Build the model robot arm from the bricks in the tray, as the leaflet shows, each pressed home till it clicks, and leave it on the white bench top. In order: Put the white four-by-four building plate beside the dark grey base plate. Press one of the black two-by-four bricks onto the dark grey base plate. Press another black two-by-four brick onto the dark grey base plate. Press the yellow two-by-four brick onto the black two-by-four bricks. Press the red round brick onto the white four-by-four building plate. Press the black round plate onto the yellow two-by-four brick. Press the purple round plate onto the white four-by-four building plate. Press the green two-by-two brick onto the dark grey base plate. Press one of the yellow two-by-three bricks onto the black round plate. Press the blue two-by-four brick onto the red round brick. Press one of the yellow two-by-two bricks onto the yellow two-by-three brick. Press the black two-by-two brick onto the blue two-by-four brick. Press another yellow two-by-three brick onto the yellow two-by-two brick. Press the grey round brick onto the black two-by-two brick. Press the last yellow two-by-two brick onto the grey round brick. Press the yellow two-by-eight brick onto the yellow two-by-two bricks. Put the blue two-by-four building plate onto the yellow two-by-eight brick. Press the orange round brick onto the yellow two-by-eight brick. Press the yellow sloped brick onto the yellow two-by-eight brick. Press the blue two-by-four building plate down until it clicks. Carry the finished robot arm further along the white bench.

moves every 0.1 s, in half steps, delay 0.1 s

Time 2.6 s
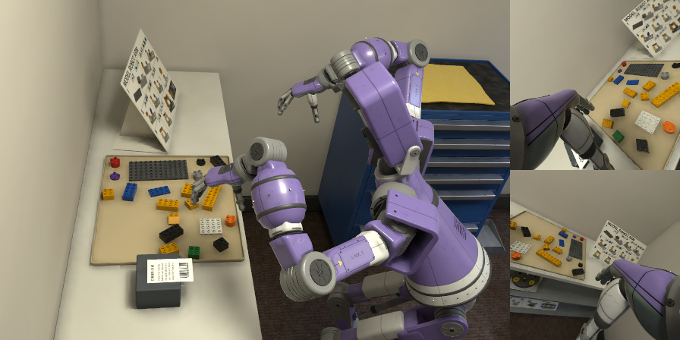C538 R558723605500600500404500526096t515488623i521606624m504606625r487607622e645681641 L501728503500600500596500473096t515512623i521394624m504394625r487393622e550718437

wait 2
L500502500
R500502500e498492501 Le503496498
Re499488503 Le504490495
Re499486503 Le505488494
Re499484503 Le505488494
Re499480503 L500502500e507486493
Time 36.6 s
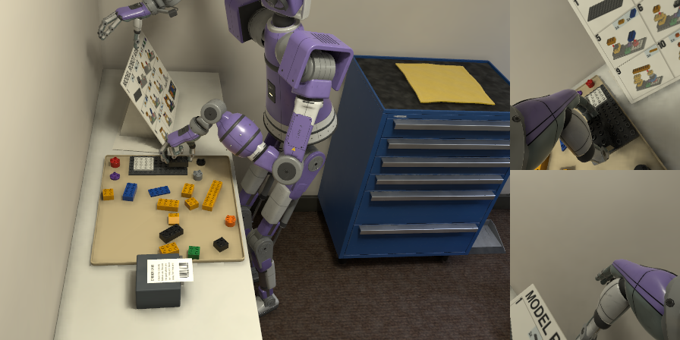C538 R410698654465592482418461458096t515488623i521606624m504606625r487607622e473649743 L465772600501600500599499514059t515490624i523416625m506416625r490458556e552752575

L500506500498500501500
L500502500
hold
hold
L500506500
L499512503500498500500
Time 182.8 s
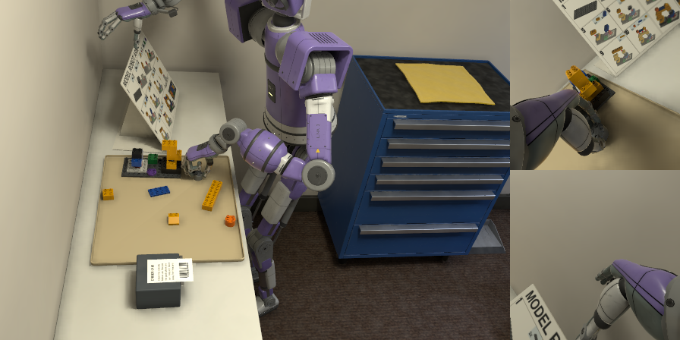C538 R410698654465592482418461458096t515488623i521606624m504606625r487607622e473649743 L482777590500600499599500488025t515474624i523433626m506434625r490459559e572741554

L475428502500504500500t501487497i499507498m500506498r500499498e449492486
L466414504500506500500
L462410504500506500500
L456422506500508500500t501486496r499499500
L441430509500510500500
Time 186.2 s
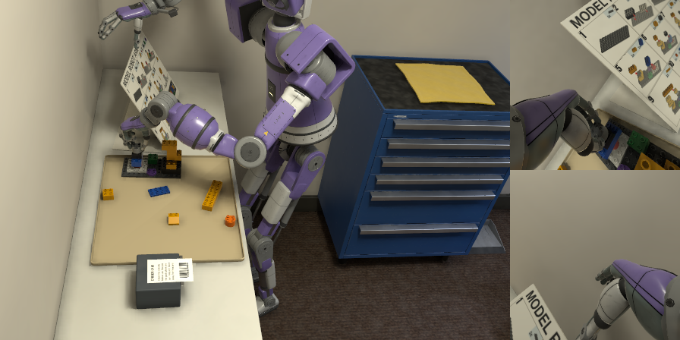C538 R411698654465592482418461458096t515488623i521606624m504606625r487607622e473649743 L432760597500600500592501460023t514473624i524434625m505435625r489457556e520732562

L501520497
L501518497
L501510497
L499504498
L499502498
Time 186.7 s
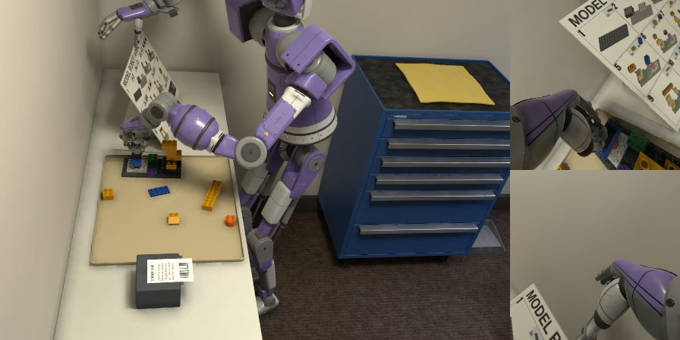C538 R411698654465592482418461458096t515488623i521606624m504606625r487607622e473649743 L432760597499600500592501460023t515473624i523434625m506435624r489457556e520732562

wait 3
Lt502482495i499509498m500508497
Lt500501500i500501500m500501500
Li500499500m500499500
Lt500501500i500498500m500499500
L502502499t500501500i500498500m500498500
Lt500502500i500497500m500497500
Lt500508500i500491500m500491500r500501504
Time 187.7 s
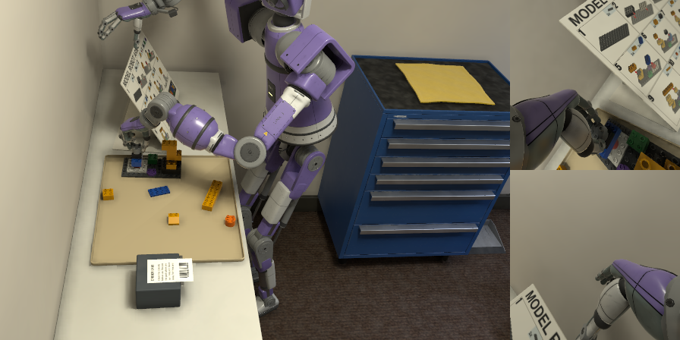C538 R410698654465592482418461458096t515488623i521606624m504606625r487607622e473649743 L432760597500600500592500460028t515476624i524432626m506433625r489457556e520732562

Li500491500m500489500r501502506
Li500494500m501493500r501503507
Lr500501505
Lr500500504
hold
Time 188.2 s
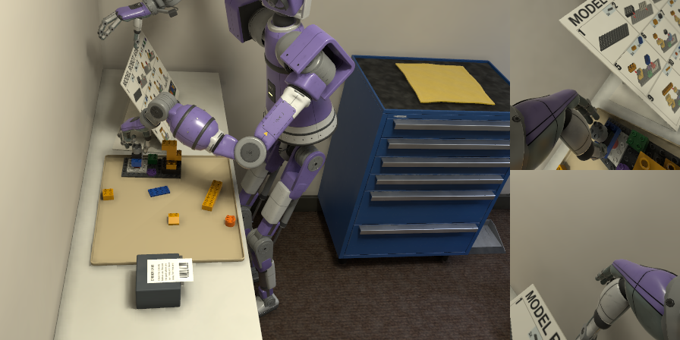C538 R410698654465592482418461458096t515488623i521606624m504606625r487607622e473649743 L432760597500600500592500460045t514483624i524423626m506423625r490460563e520732562

Lr500500502
hold
L500496500
L500492500
L497486492500496500500
L491482480500490500500
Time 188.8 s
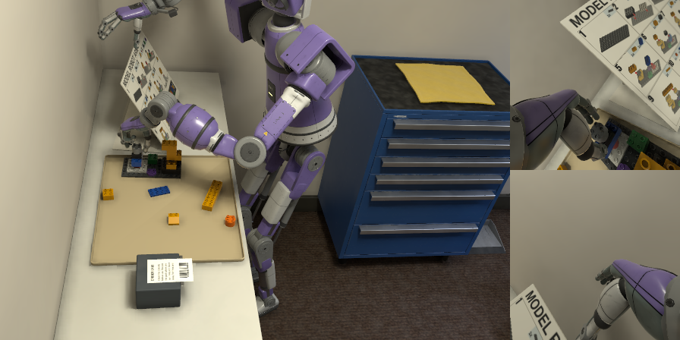C538 R410698654465592482418461458096t515488623i521606624m504606625r487607622e473649743 L432759597500600500592500460046t515484624i524423626m507423625r490460566e520731562

L484488462500482500500
L477506445500472500500
L473520436500468500500
L472522434500466500500
L472522434498466501500
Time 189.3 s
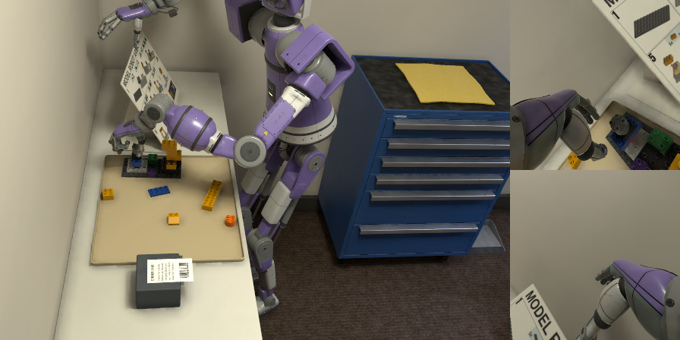C538 R410698654465592482418461458096t515488623i521606624m504606625r487607622e473649743 L427759585500600501598500479046t515484624i524423626m507423625r490460566e519730560

L472522434498466501500
L472522434498466501500
L471522433498466501500
L475522442500470500500
L481522455500476500500
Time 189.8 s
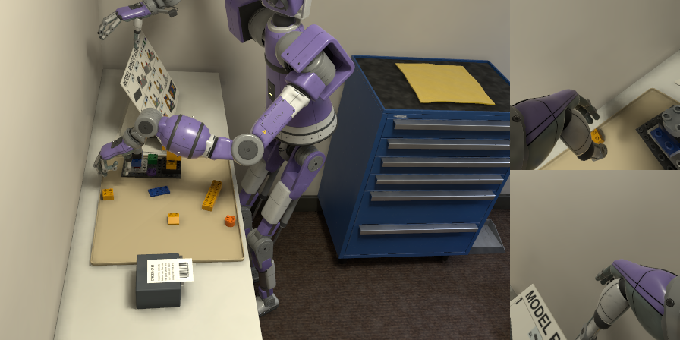C538 R410698654465592482418461458096t515488623i521606624m504606625r487607622e473649743 L419765566500600500599500512046t515484624i524423626m507423625r490460566e517728562

L487520470498484501500
L493516486498492501500
L498512494
L499508498
hold
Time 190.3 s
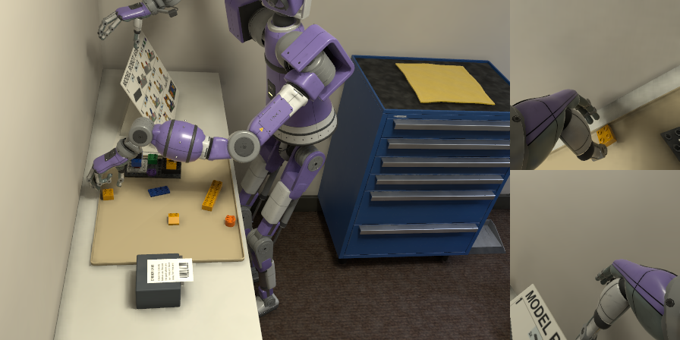C538 R410698654465592482418461458096t515488623i521606624m504606625r487607622e473649743 L416770559500600500597500525046t515484624i524423626m507423625r490460566e514727563

L500502500
hold
hold
L500516500
L498532501
L499530503
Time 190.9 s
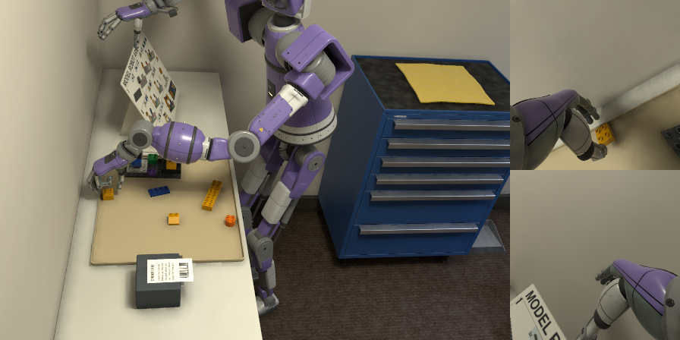C538 R410698654465592482418461458096t515488623i521606624m504606625r487607622e473649743 L416773559500600500597500525046t515484624i524423626m507423625r490460566e514728564

L499520503
L498512501
L500508500
hold
hold
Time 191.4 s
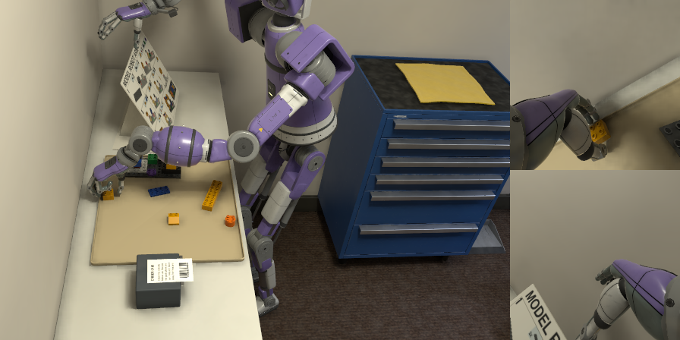C538 R410698654465592482418461458096t515488623i521606624m504606625r487607622e473649743 L416777559500600500597500525046t515484624i524423626m507423625r490460566e514729565

Lt500497500i500503500m500502501
Lt500495500i500506499m500504500
Li500506500
Lt500496500i500505500m500505500
Lt500496500i500499500m500504500
Lt500496500i500499500m500504500
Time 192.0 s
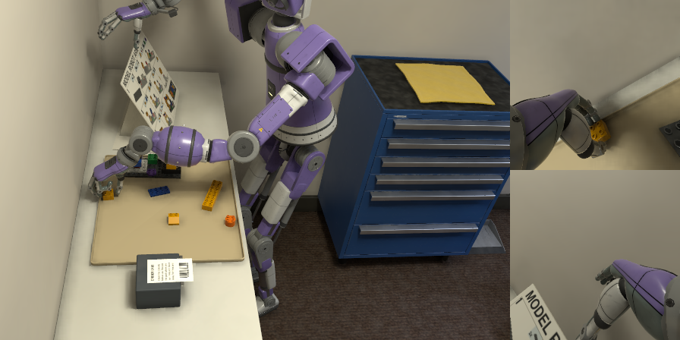C538 R410698654465592482418461458096t515488623i521606624m504606625r487607622e473649743 L416777559500600500597500525036t515479624i524428626m507428625r490460566e514729565

Lt500496500m500505500
Lt500496500m500505500
Lt500499500m500502500
Lt500496499i500503499r500500499
Lt501490498i499506499m500504498r500500497
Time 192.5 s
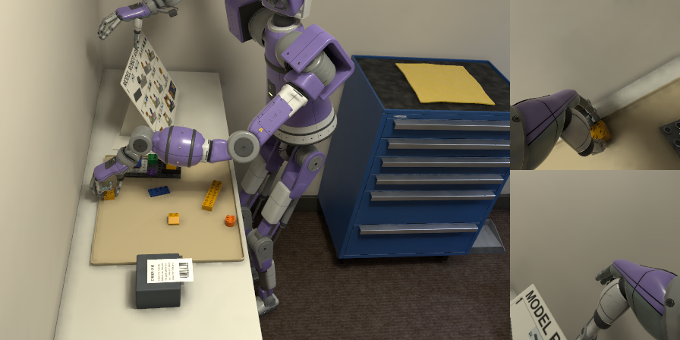C538 R410698654465592482418461458096t515488623i521606624m504606625r487607622e473649743 L416777559500600500597500525032t515476625i524427626m507432626r490460566e514729565

Lt501486496i499508498m499506497
Lr500500497
Lt500489497i499508499m499509497r500500497
hold
Lr500500497
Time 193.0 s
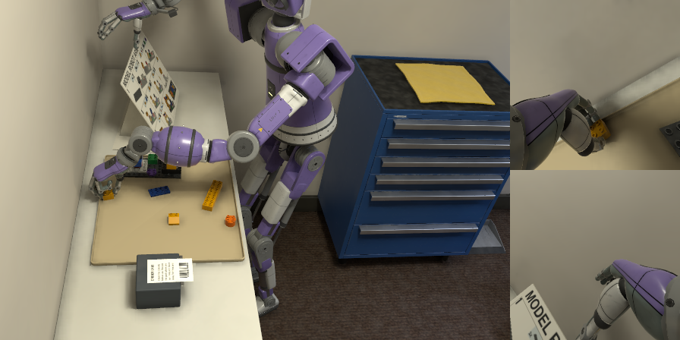C538 R410698654465592482418461458096t515488623i521606624m504606625r487607622e473649743 L416777559500600500597500525027t516472623i524428625m506431625r490459562e514729565

Lr500499497
L501498502
L503482505r500499497
L508464512500502500500
L516450530500508500500
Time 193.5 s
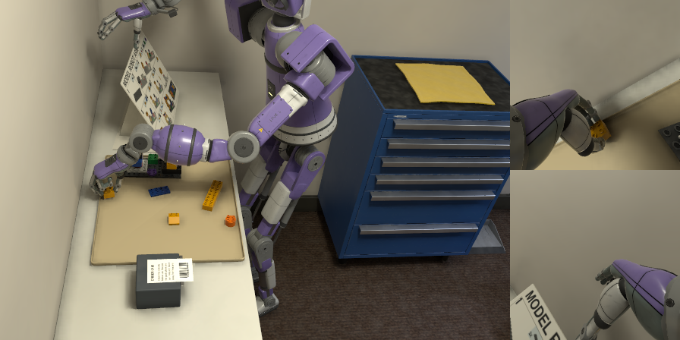C538 R410698654465592482418461458096t515488623i521606624m504606625r487607622e473649743 L416775560500600500597500525027t516473624i523430625m506432625r490458557e515729565

L524446554500512500500t499488498i500505499r500499499
L529446565500512500500
L531448571502512499500e508504494
L532448572501514497500
L531450571499514498500
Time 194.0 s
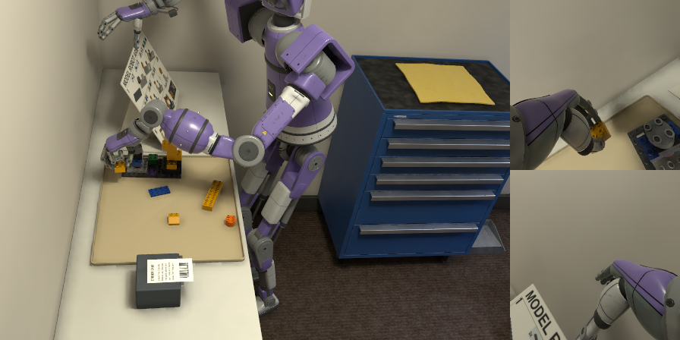C538 R410698654465592482418461458096t515488623i521606624m504606625r487607622e473649743 L423760576499600500599501514027t514473624i524430625m506432625r490457556e518731563

L533454574500514500500
L533462574502514499500
L526480560502512499500
L519496545502510499500
L510508525
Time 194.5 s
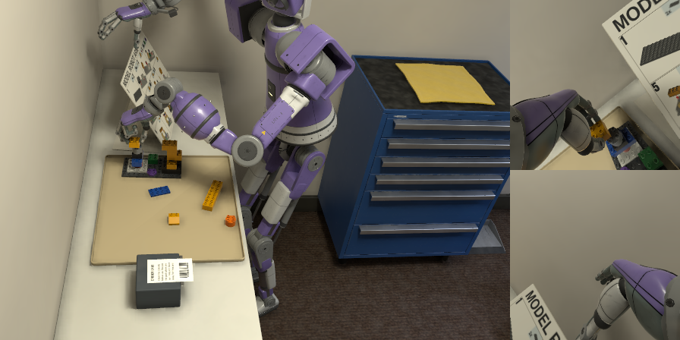C538 R410698654465592482418461458096t515488623i521606624m504606625r487607622e473649743 L431751594499600500600501502027t514473624i524430625m506432625r490457556e518732565

L506512513
L503510505499502498500
L501504502
hold
hold
L497508499500498500500
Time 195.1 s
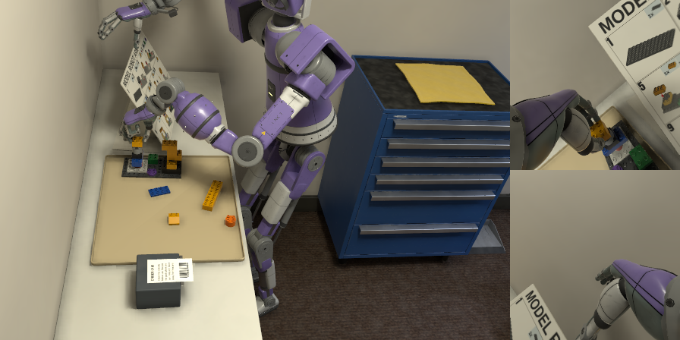C538 R410698654465592482418461458096t515488623i521606624m504606625r487607622e473649743 L433752597500600500600500500027t514473624i524430625m506432625r490457556e519734566

L496514501
L496510501
L498504501
hold
hold
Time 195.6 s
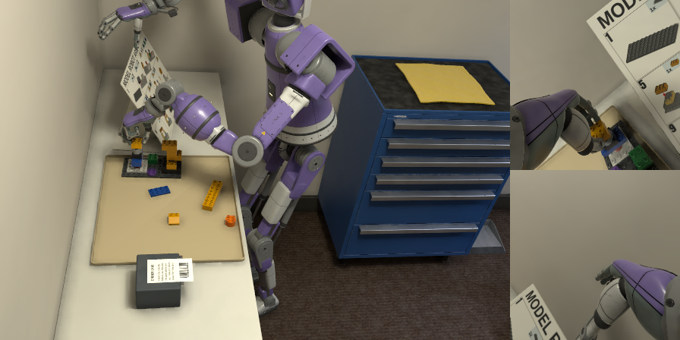C538 R411698654465592482418461458096t515488623i521606624m504606625r487607622e473649743 L432754597500600500600500501027t514474625i524431625m506432625r490457556e519734567

hold
L499502498500498500500t501478493i499508498m500511496
L497504499t502468487i498514496m500517493
L497510499t503467486
L500516500t503466486i498516496m500519493
L502520499
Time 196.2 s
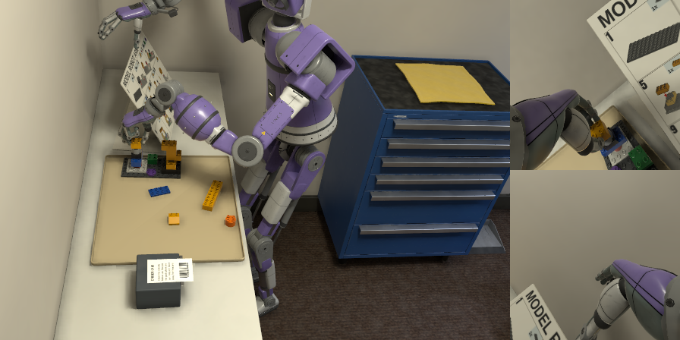C538 R411698654465592482418461458096t515488623i521606624m504606625r487607622e473649743 L432755597500600500600500502026t514472624i523431625m506432625r490457556e519734567

L500522500
L500520500
hold
L502510499t505466486i498516495m498518493
L502504499
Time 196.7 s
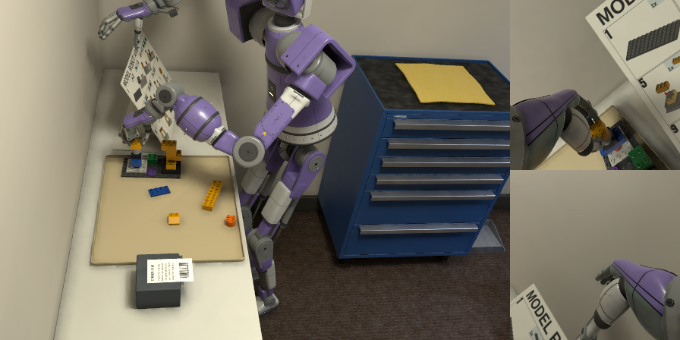C538 R411698654465592482418461458096t515488623i521606624m504606625r487607622e473649743 L432755597499600500600501502025t514473624i523432625m507433625r490457556e519735567

L500502500
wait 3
Lt503474491i499512497m500514495
Lt501491498i500504499m500505499
Lt500501500i500499500m500499500
Lt500501500i500499500m500499500
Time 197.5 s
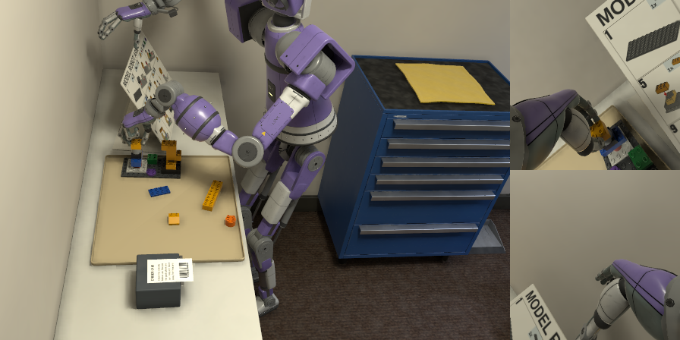C538 R410698654465592482418461458096t515488623i521606624m504606625r487607622e473649743 L432755597500600500600500501026t514473624i523431625m506432625r490457556e519734567

Lt500501500i500498500m500498500
L502502499t500502500i500498500m500498500
Lt500507500i500494500m500495500r500501502
Lt501510500i500492500m500491500r500501505
Lt501507500i500494500m500494500r500502506
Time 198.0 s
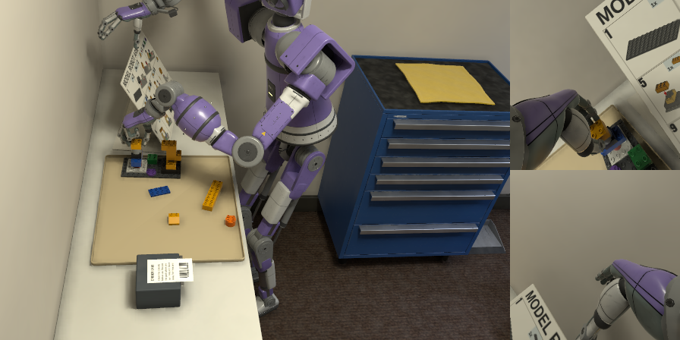C538 R410698654465592482418461458096t515488623i521606624m504606625r487607622e473649743 L432755597500600500600500501034t514477624i523427625m506429625r490458556e519734567

Li500498500r500502506
Li501501500m501500500r500501505
hold
L500498500r500500502
L500494500
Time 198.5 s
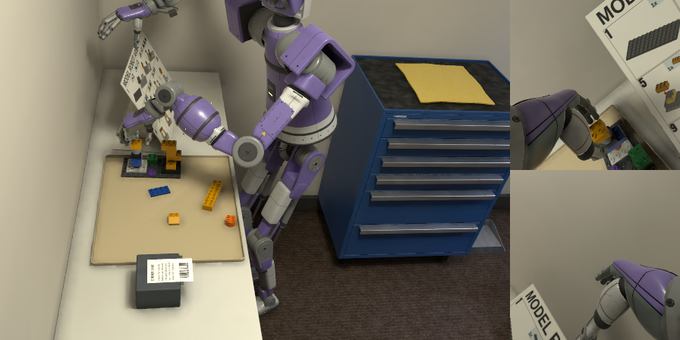C538 R410698654465592482418461458096t515488623i521606624m504606625r487607622e473649743 L432755597500600500600500502046t515484624i524422625m506422625r490460565e519734567

L502488499
L511476495
L524468489500502500500
L552478477500506500500
L576494465500508500500
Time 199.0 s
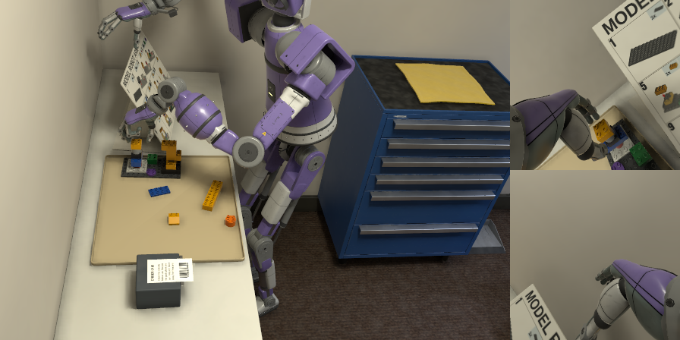C538 R410698654465592482418461458096t515488623i521606624m504606625r487607622e473649743 L434750595500600500600500501046t515484624i524423625m507423625r490460566e520734565

L586512459502510499500
L586524459502510499500
L587530460501508497500
L585532462499508498500
L582532461500510500500
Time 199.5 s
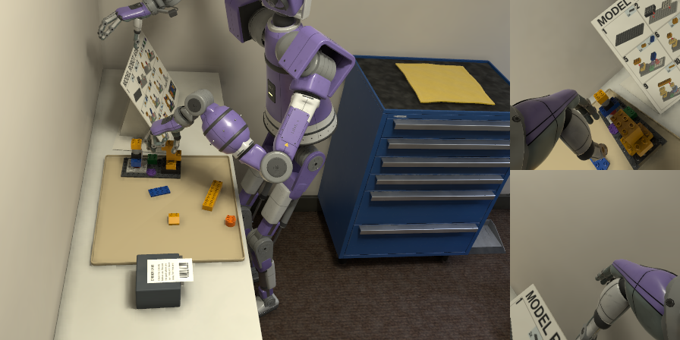C538 R410698654465592482418461458096t515488623i521606624m504606625r487607622e473649743 L457753585500600500600500493046t515484624i524423625m507423625r490460566e542737553

L582532461502510499500
L585532462501508497500e608468460
L585532462499508498500e608456463
L584532460500510500500
L579532463502508499500
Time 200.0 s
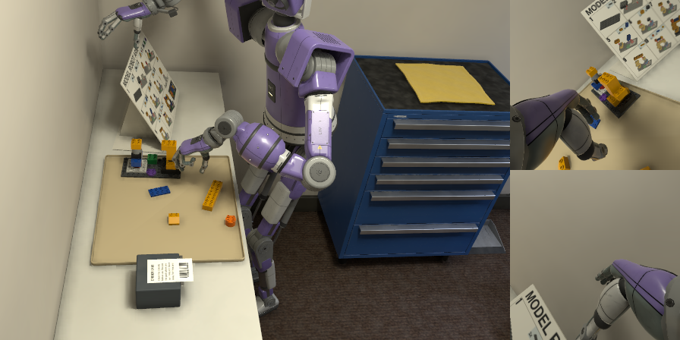C538 R410698654465592482418461458096t515488623i521606624m504606625r487607622e473649743 L480762575500600499599500484046t515484624i524423625m507423625r490460566e572731543

L562530470502506499500
L540528480500504500500
L524524489
L513516494499502498500
L505508497
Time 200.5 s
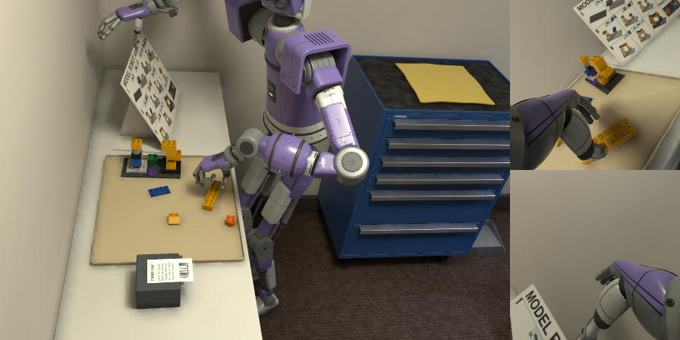C538 R410698654465592482418461458096t515488623i521606624m504606625r487607622e473649743 L495770568499600500598501479046t515484624i524423625m507423625r490460566e590719539

hold
hold
L498518501
L501534502
L501532502
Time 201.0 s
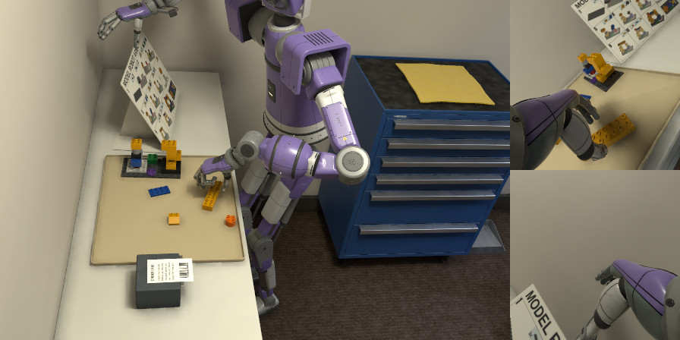C538 R410698654465592482418461458096t515488623i521606624m504606625r487607622e473649743 L495772568500600500598500478046t515484624i524423625m507423625r490460566e590719540

L500522500
L500512500
L500506500
hold
hold
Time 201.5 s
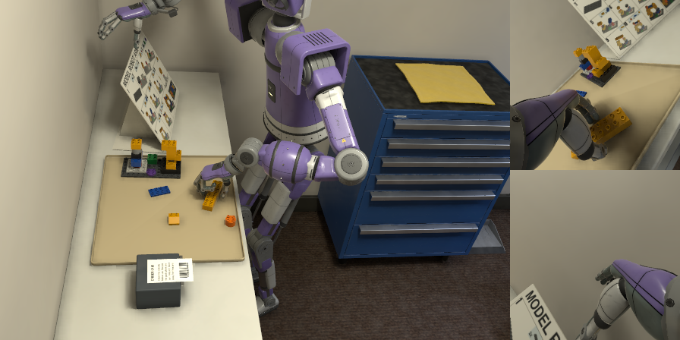C538 R410698654465592482418461458096t515488623i521606624m504606625r487607622e473649743 L496778568500600500598500478046t515484624i524423625m507423625r490460566e590722541

hold
Lt500495500i500505500m500505500
hold
Lt500495500i500505500m500505500
Lt500496500i500505500m500505500
Lt500496500i500505500m500505500
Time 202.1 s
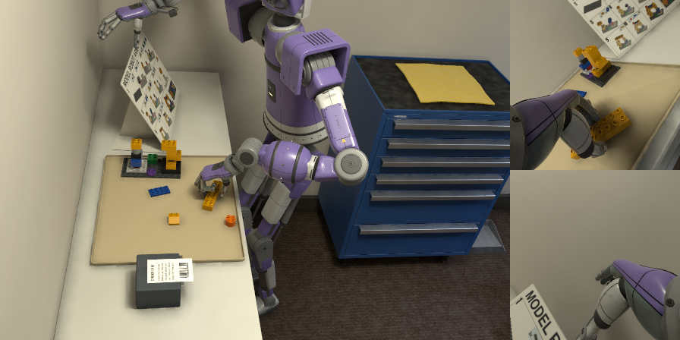C538 R410698654465592482418461458096t515488623i521606624m504606625r487607622e473649743 L496778568500600500598500478036t515479624i524428625m507428625r490460566e590722541

Lt500496500i500505500m500505500
Lt500496500i500505500m500505500
Lt500501500i500501500m500503500
Lt500495499i499502499m500502499
Lt501489498i499504499m499504498r500499498
Lt501484496i499506498m499506497r500500497
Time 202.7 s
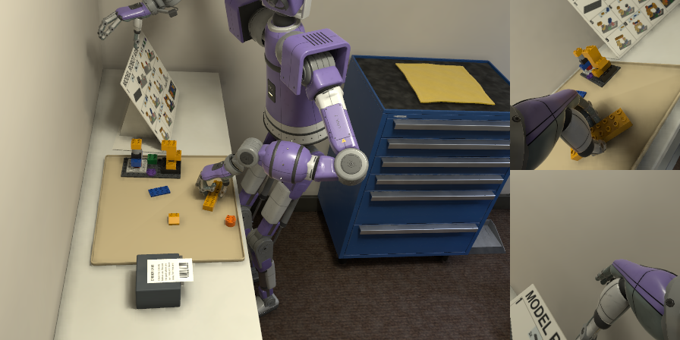C538 R410698654465592482418461458096t515488623i521606624m504606625r487607622e473649743 L496778568500600500598500478029t515477625i524433625m507433626r490460566e590722541

hold
Lt501485496i499508498m500507497r500500497
Lr500500497
hold
Lm500507498r500499497
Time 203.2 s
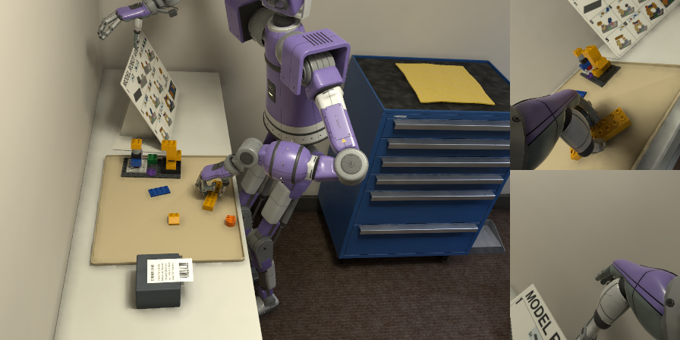C538 R410698654465592482418461458096t515488623i521606624m504606625r487607622e473649743 L496778568500600500598500478027t515475624i524433625m506433625r490460561e590722541

hold
L497490502500502500500
L489474505500508500500r500499498
L476460514500516500500
L461456524500528500500
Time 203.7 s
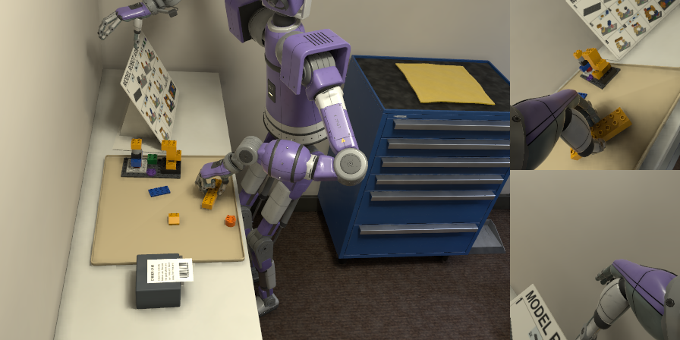C538 R410698654465592482418461458096t515488623i521606624m504606625r487607622e473649743 L495775568500600500597500476027t515475624i524433625m507433625r490458558e589721540

L450458529502536499500t500486497r500499498
L445460530502538499500
L445460533500538500500
L448460533500538500500
L449460532500538500500
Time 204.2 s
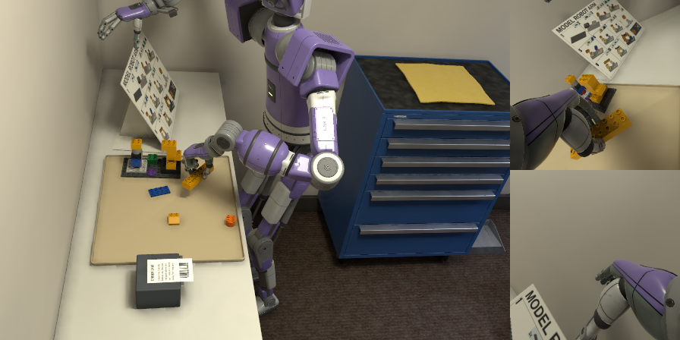C538 R410698654465592482418461458096t515488623i521606624m504606625r487607622e473649743 L481764576500600500584500446027t514475624i524433625m507433625r490457555e570725538

L446460532500538500500
L446462532501538502500
L446460532501538502500
L446462532500536500500
L448464530500536500500
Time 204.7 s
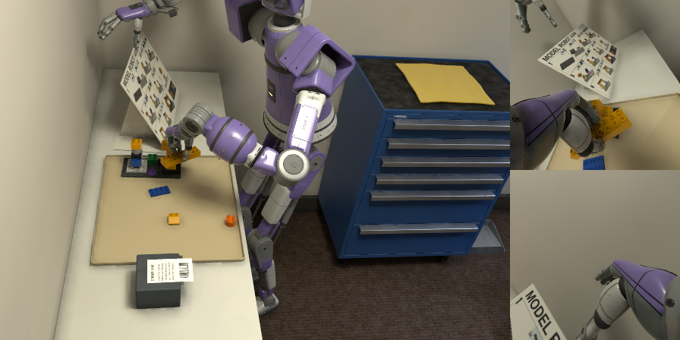C538 R410698654465592482418461458096t515488623i521606624m504606625r487607622e473649743 L467753585500600500559500420027t514475624i524434625m507433625r490457555e545725541

L446468532500538500500
L446480532500538500500
L448488530500536500500
L449490532500536500500t502485497
L456496528500532500500
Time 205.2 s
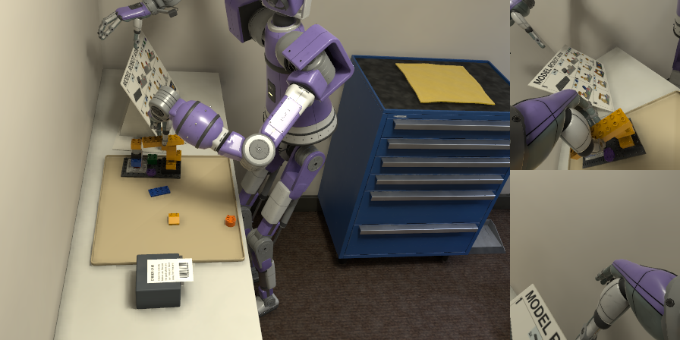C538 R410698654465592482418461458096t515488623i521606624m504606625r487607622e473649743 L452746593500600500527500404027t514475624i524434625m507433625r490457555e521720549

L466504521498524501500
L477510513498516501500
L489514505
L497512502501502502500
L498508501
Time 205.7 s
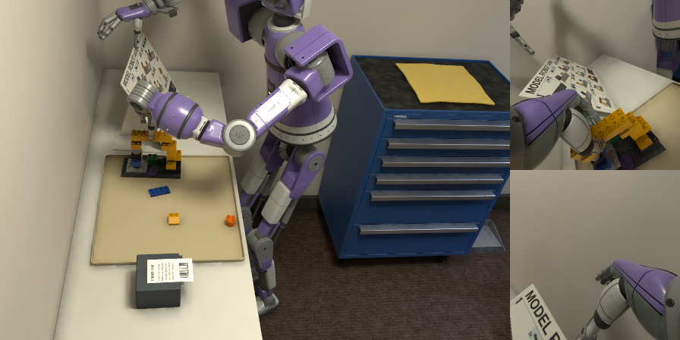C538 R410698654465592482418461458096t515488623i521606624m504606625r487607622e473649743 L444747598500600500507500400027t515475625i524433625m507433625r490457555e510716556

hold
hold
hold
L500506500500498500500
L497512499500496500500
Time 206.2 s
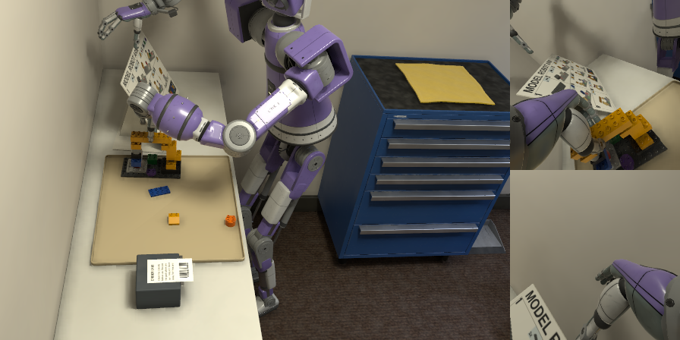C538 R410698654465592482418461458096t515488623i521606624m504606625r487607622e473649743 L443748598499600500507500400027t515475625i524433625m507433625r490457555e510716557

L499510498500496500500
hold
hold
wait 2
L500512500t503476493i499511497m499512496r500500501
L500520500t504466487i498517495m499517493
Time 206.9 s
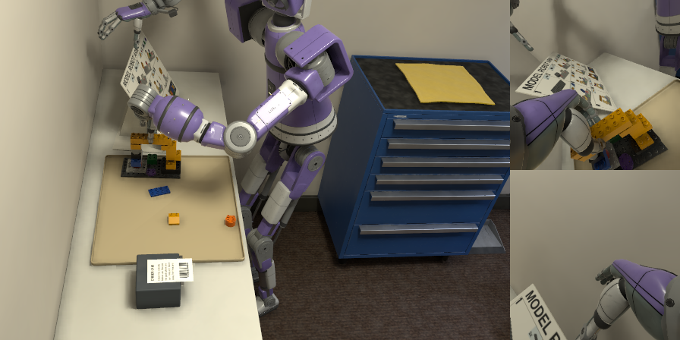C538 R410698654465592482418461458096t515488623i521606624m504606625r487607622e473649743 L443750598499600500509500400027t515475625i524433625m507433625r490457555e511717557

L500526500t505465486
L500530500t505465486i498517495m499517493
L500528500t504465486i497518494
hold
L502514499
L499504498
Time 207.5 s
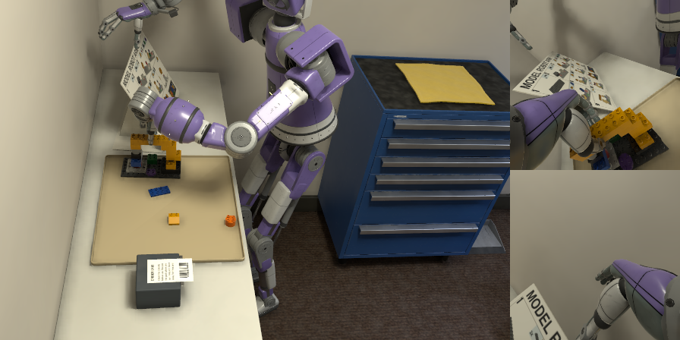C538 R411698654465592482418461458096t515488623i521606624m504606625r487607622e473649743 L443751598499600501509501400025t515475624i523435625m506434624r490457556e511718557

L499502498
hold
hold
hold
Lt503473491i499513496m500513495
